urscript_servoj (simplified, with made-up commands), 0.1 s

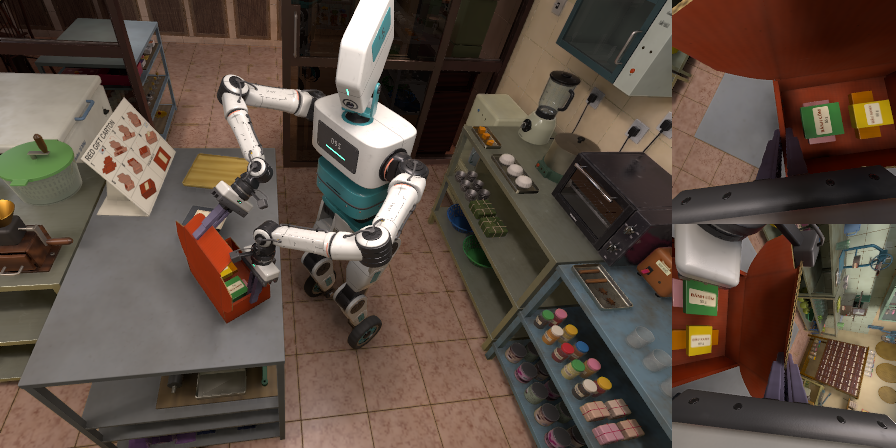R joints 110 15 -114 102 46 -69 12, 621 -23 239, 83 2 -56, 56 1 83, 2. L joints 91 30 -106 91 76 -68 67, 554 137 58, 26 1 -97, 3 -100 0, 8. Torso joints 385. Base. Camera 828 751 1073, -49 -50 -71, -78 62 9
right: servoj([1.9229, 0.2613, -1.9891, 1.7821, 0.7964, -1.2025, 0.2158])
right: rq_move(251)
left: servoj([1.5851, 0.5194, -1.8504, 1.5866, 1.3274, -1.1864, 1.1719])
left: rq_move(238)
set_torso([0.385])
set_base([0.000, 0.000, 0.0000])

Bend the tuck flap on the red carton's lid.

right: servoj([1.9032, 0.2358, -2.0635, 1.8624, 0.5756, -1.2891, 0.3959])
right: rq_move(255)
left: servoj([1.5853, 0.5203, -1.8510, 1.5876, 1.3276, -1.1867, 1.1704])
left: rq_move(255)
set_base([0.000, 0.000, 0.0003])
